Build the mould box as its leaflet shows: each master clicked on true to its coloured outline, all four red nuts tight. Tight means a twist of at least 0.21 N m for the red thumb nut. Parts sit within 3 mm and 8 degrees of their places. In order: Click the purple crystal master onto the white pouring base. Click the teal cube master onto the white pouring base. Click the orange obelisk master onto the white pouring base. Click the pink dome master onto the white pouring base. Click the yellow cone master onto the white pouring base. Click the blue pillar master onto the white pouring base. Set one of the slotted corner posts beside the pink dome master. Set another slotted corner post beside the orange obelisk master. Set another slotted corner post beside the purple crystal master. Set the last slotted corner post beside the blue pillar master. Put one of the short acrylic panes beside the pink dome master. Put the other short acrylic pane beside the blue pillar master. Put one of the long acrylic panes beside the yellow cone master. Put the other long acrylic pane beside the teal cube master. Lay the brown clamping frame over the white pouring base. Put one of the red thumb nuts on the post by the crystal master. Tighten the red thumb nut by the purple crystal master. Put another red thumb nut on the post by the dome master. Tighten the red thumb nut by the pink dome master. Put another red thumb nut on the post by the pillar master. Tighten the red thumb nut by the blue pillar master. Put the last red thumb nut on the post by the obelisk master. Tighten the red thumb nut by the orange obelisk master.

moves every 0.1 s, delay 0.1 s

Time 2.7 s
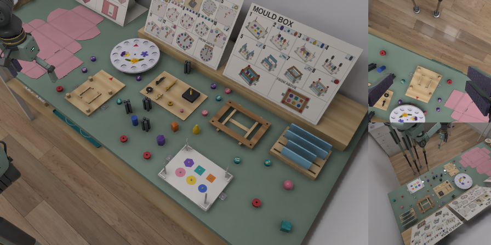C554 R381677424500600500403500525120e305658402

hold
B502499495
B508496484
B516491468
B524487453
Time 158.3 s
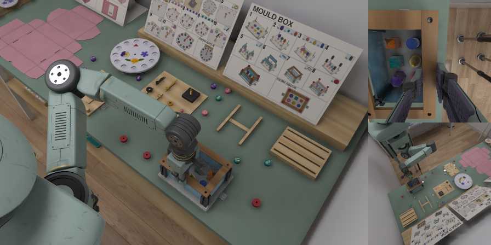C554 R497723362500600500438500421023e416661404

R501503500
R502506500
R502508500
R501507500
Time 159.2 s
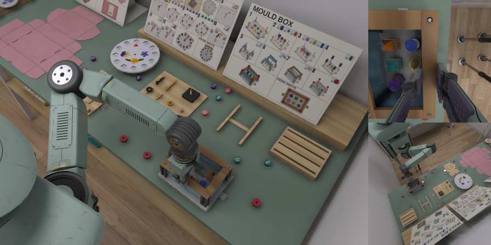C554 R497727362500600499438500421023e417662404

R500506500
R500507500
R500505500
hold
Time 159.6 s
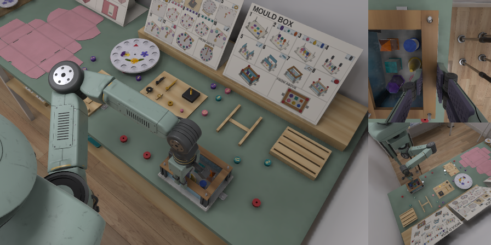C554 R497729363500600500438500421023e418663405

hold
R500502500500500500513
hold
hold
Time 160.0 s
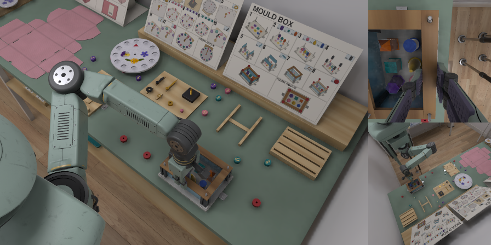C554 R497730362500600500438500421026e418663405

hold
hold
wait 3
R500485500
R497471503500499500511
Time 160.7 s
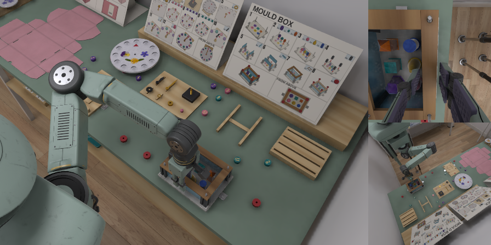C554 R497730362500600500438500421036e418663405

R484469514500493500500
R469477526500487500500
R459488534500484500500
R456498537500483501500
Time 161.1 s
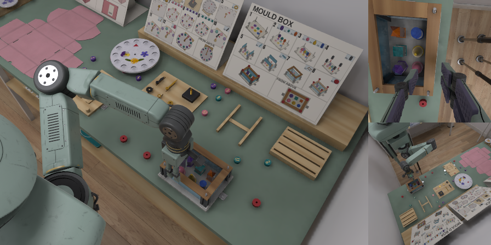C554 R491718368500600500446500416046e407659401

R456503537500483501500
R457504537500484501500
R456504537500484501500
R455504537501483501500
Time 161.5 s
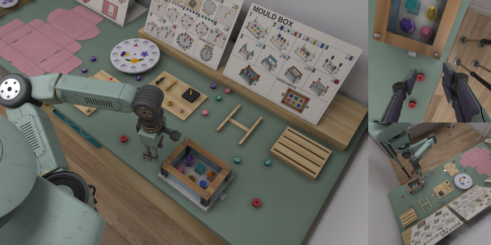C554 R472718384501600499468500405047e382664392

R456504537501483500500
R456503538501484500500
R456503538500484501500
R457504537500483501500
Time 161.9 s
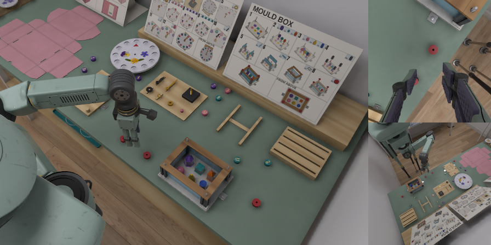C554 R453720399501600500492500400047e365669380

R457504537501483501500
R456504537501483501500
R457504536500484501500
R457503537500484500500
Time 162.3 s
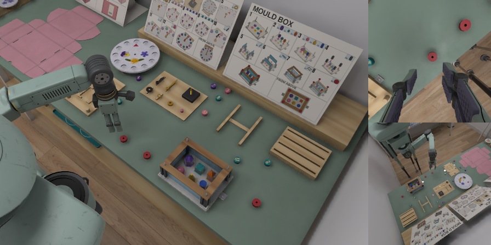C554 R434722415500600500517500401047e357672371

R457503537501484500500
R457503537501484501500
R457504537501484501500
R457504538501484501500
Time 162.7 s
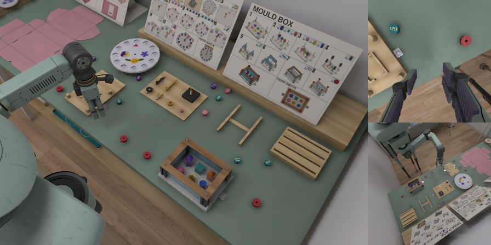C554 R416723431501600499540499408047e353674366

R457504538501483501500
R458503538501484501500
R458503537501484501500
R456503538501483501500
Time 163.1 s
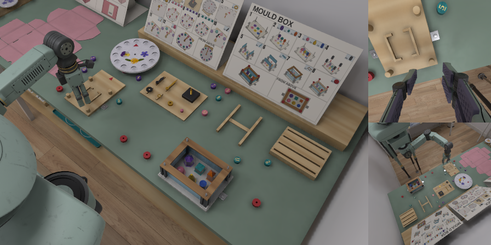C554 R397725446500600499561499420047e354674368

R458504538501484500500
R459504538501484500500
R459507537501484501500
R461511536501484501500
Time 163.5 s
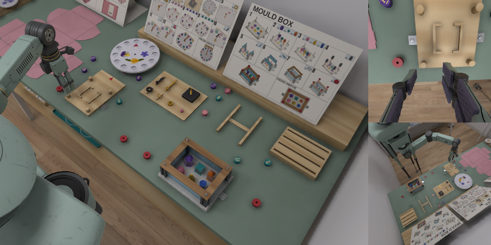C554 R378726462501600499578498438047e359676375

R470518528501484501500
R483520517501485502500
R493513509502490502500
R499505504
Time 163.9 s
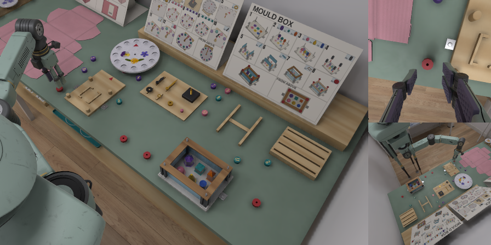C554 R364733473501600499591499458047e366679384

hold
hold
hold
hold
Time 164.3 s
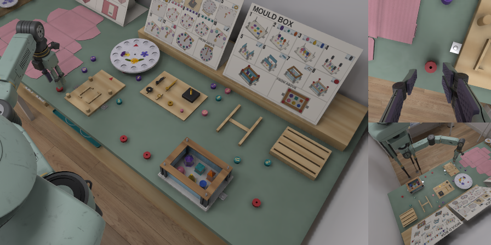C554 R364734474500600500592500461047e366680384

hold
R501500501
hold
R501500500
hold
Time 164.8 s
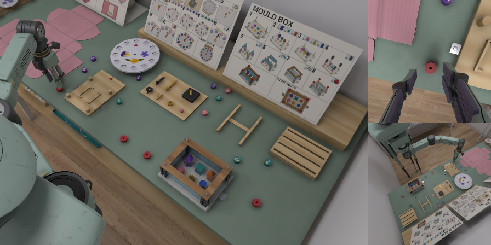C554 R364734474500600500592500461047e366680384

R500502500500501500500
R501515499500506500500
R502528499500510500500
R501526499499507500500
R500516499
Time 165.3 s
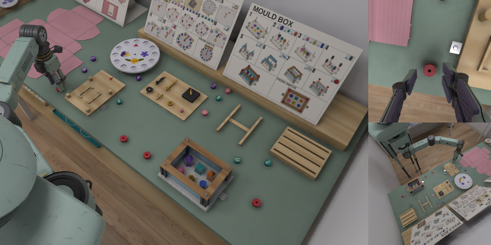C554 R365740474500600500589500454047e365683383

hold
hold
R500500501
R500500501500500500460
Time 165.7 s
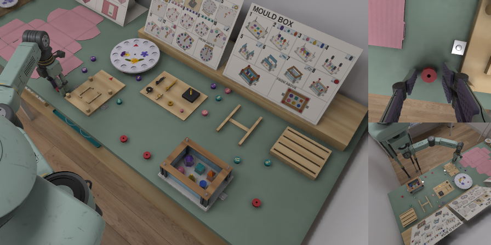C554 R365744474500600500588500452047e365685383

R500500500500500500460
R500500499500500500460
R500500500501500500460
hold
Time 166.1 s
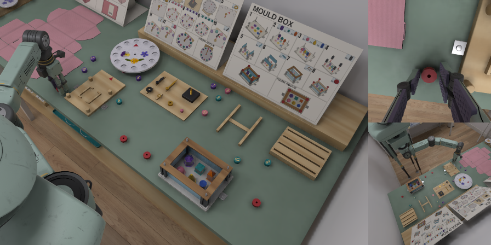C554 R365744474500600500588500452032e365685383

hold
hold
hold
hold
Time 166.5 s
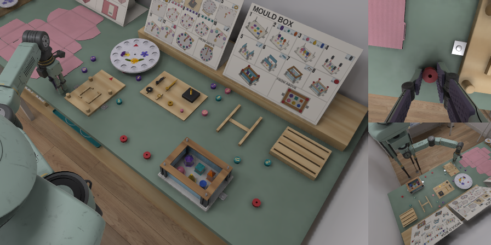C554 R365744474500600500588500452025e365685383

hold
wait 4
R499500499
hold
hold
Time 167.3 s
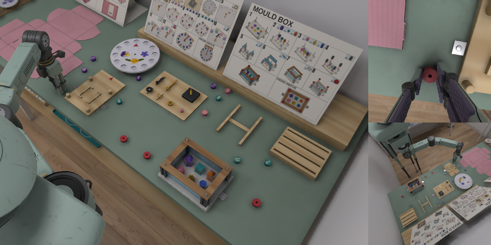C554 R365744474500600500588500452025e365685383

hold
R500488500
R500476500
R500470500
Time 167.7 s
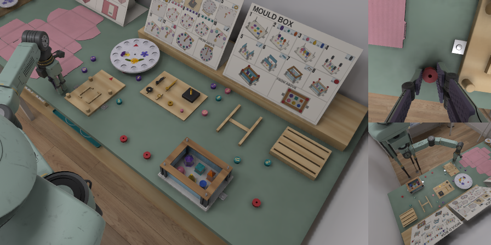C554 R365743473500600500588500452025e365684383

R503474498
R516474491499496500500
R531475483499491500500e491490487
R542481477500489500500
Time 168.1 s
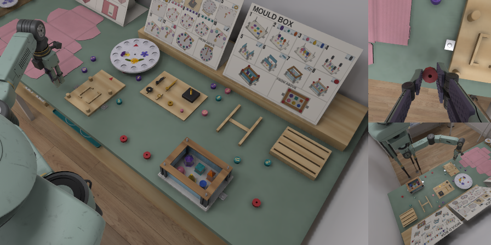C554 R367731472500600500589500454025e365678382

R546490474499489499500
R548495473499489499500
R547496473499489499500
R547496474499489499500
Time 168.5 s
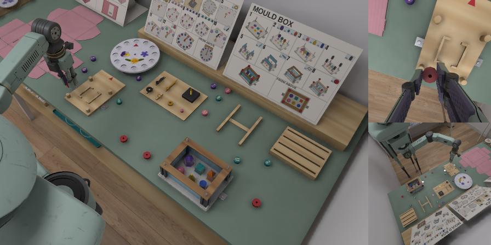C554 R386725462499600501595501469025e360675376

R547496474499489499500
R547496474499489499500
R547496473500489499500
R548496473500489499500
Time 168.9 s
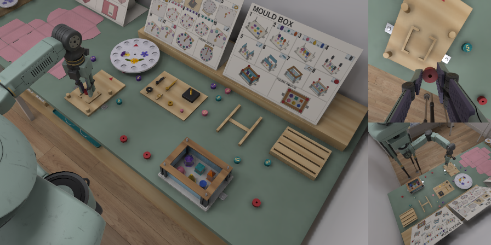C554 R406723451499600500599501484025e359672374

R548496473499489499500
R549497473499488499500
R548496474499488500500
R547496474500489500500
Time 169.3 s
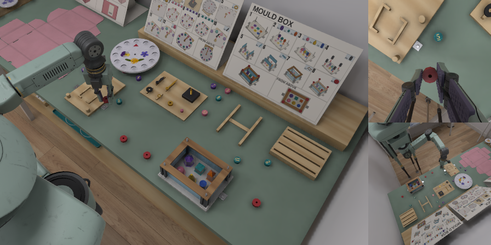C554 R426721439500600500600500501025e362668376

R548496473500489499500
R547496473500489499500
R547496474499489499500e522491516
R547496474499490499500e525491517
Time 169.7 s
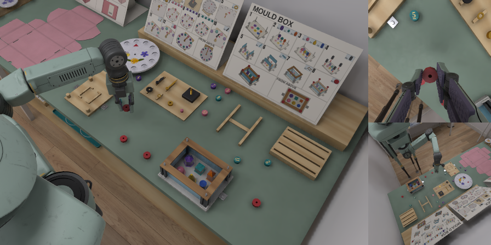C554 R447720428500600501598500518025e369662381

R547496474500489500500e527492518
R546495474500489500500e529502522
R546496474500489499500e531503522
R547496474500489499500e535496519
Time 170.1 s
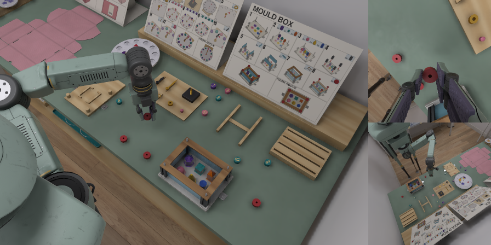C554 R467718417499600500594500533025e381660390

R547496474500489500500e539497519
R547497474499489500500e541505520
R545498475499489499500e540501516
R538501478500489499500e535495510
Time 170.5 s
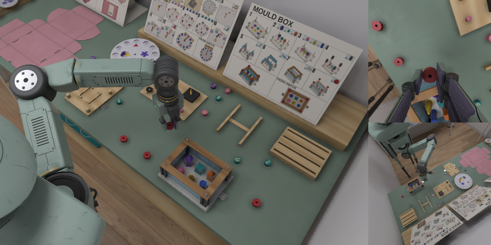C554 R487716406499600500588501548025e397659398

R528503484500490499500
R514506492500494499500
R505508498
R500508500
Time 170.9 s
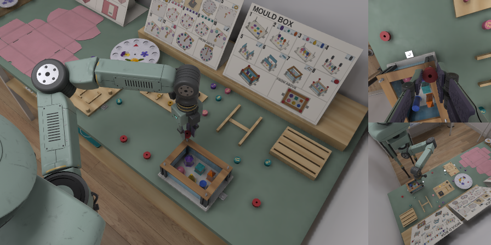C554 R499717399500600500580500560025e409658401

R500507500
hold
hold
hold
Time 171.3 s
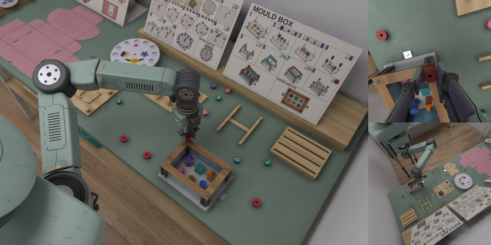C554 R500720399500600500580500560025e409659402

R499503500
R499506501
R499508501
R500508500
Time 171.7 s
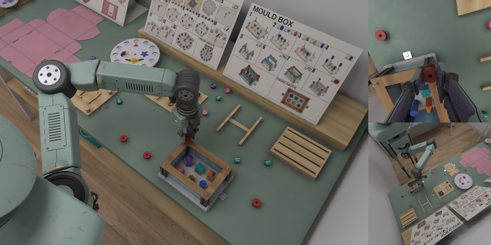C554 R499722399500600500580500560025e409659402

R500507500
R500505500
R500504500
hold
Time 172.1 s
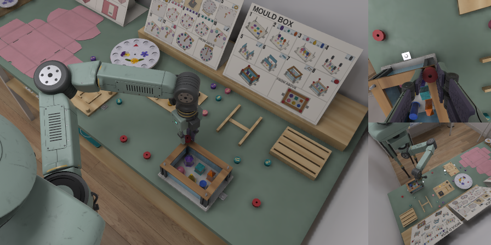C554 R499724399500600500580500560025e409660402

hold
R500504500500521500500
R500504500500543500500
R500504500500551500500
R500503500500553500500e501520506
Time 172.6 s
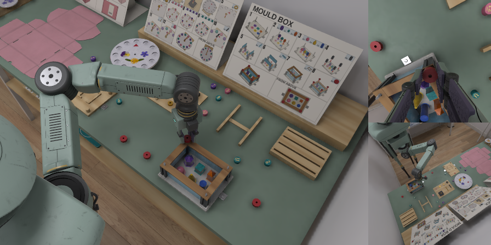C554 R499724399500600500594500534025e409663403

R500503500500553500500
R500503500500554500500
R500503500500554500500
R500503499500553500500
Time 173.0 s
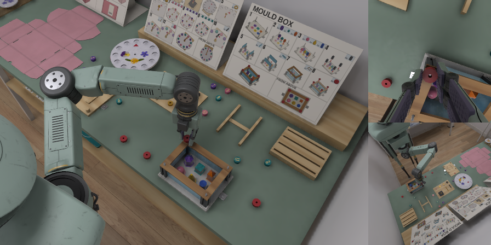C554 R499724399500600500591500458025e409670405

R500503499500552501500
R499503499500553501500
R499503499500554500500e502517503
R499503499500553501500e502511502
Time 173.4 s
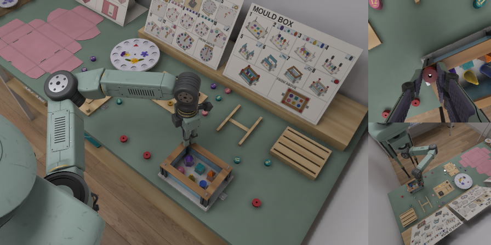C554 R500724399500600500536500407025e410675406

R499503499500553501500e500498500
R499503499500552501500
R499503499500554501500
R499503499500553500500e500504500
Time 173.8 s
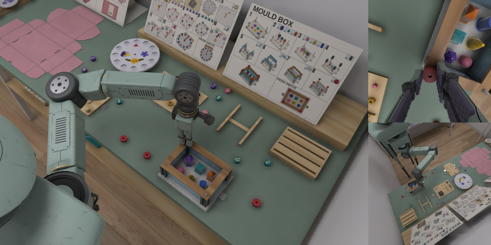C554 R500724399500600500461500408025e411676407

R498503499500553500500e498493498
R498503500500553501500
R498503500500552501500
R498503500500553501500e500506501
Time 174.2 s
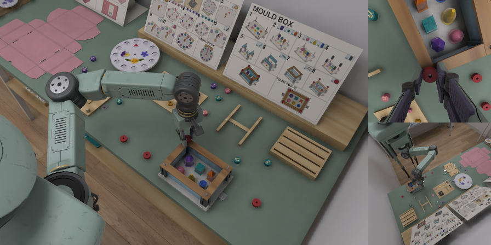C554 R500724399500600500408500462025e411676407

R498503500500554501500e498495499
R498503500500554501500
R498503500500553501500
R498503500500553500500e500503500
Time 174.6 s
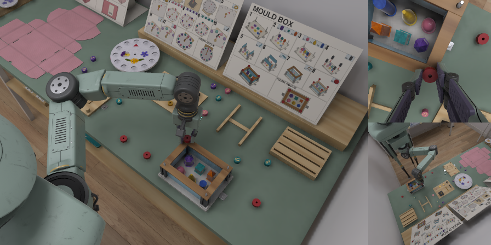C554 R500724399500600500407501538025e411677407

R499503501501553500500e498492498
R499503501501551501500
R499503501500542501500
R499503501500532501510
